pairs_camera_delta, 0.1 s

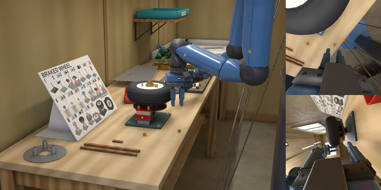R 164 -60 1759, -61 22 -76, 1 96 28, 88. L 139 32 1459, 0 96 28, 100 -3 9, 23. Camera 556, -1 -96 -28

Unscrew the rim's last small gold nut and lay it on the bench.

R: position x=+0 y=+0 z=+0 | L: position x=-13 y=-39 z=+8 rotation rx=+0.1 ry=+22.5 rz=+6.9 grip=-5
